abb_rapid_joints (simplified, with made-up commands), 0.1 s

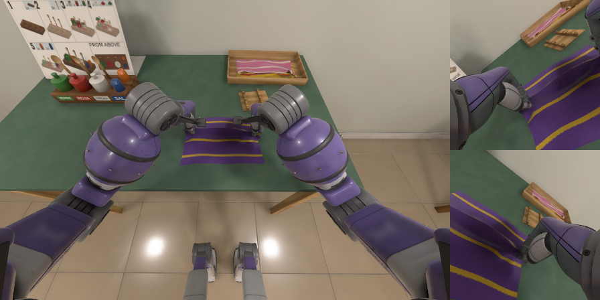R joints 51 22 -34 125 9 -103 43, 471 -97 46, -1 1 -100, 100 -5 -1, 0, tips 14 37 125, 19 50 125, 5 51 127, -12 47 122. L joints 52 27 -34 128 15 -100 41, 469 108 59, 2 0 -100, -100 4 -2, 0, tips 16 -40 125, 19 -53 126, 5 -49 126, -13 -47 122. Torso joints 408. Base. Head 0 60. Camera 161 0 451, 50 0 -87, 0 -100 0
T_ROB_R: MoveAbsJ [51.1,21.7,-34.2,125.2,8.8,-102.7,43.1], v10, fine, tool0;
T_ROB_R: g_MoveTo 0.0;
T_ROB_R: Set_thumb [14.1,36.9,124.9];
T_ROB_R: Set_index [18.9,49.7,125.1];
T_ROB_R: Set_middle [5.3,50.6,126.6];
T_ROB_R: Set_ring [-12.0,46.6,121.7];
T_ROB_L: MoveAbsJ [51.6,26.8,-33.5,128.5,14.5,-99.6,41.1], v10, fine, tool0;
T_ROB_L: g_MoveTo 0.0;
T_ROB_L: Set_thumb [16.4,-39.6,125.4];
T_ROB_L: Set_index [18.6,-53.3,126.1];
T_ROB_L: Set_middle [4.8,-48.7,126.3];
T_ROB_L: Set_ring [-12.5,-46.6,121.7];
Set_torso [408.0];
Set_base [0.0,0.0,0.0];
Set_head [0.0,60.0];

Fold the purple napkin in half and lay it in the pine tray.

T_ROB_R: MoveAbsJ [50.6,22.2,-34.3,127.4,8.4,-103.2,43.1], v100, fine, tool0;
T_ROB_R: Set_thumb [18.6,68.2,111.0];
T_ROB_R: Set_index [19.7,33.3,117.3];
T_ROB_R: Set_middle [4.9,39.9,120.5];
T_ROB_R: Set_ring [-12.0,46.5,121.7];
T_ROB_L: g_MoveTo 0.3;
T_ROB_L: Set_thumb [19.0,-71.8,109.8];
T_ROB_L: Set_index [19.7,-33.7,117.3];
T_ROB_L: Set_middle [4.9,-37.8,120.0];
T_ROB_L: Set_ring [-12.5,-47.3,121.7];
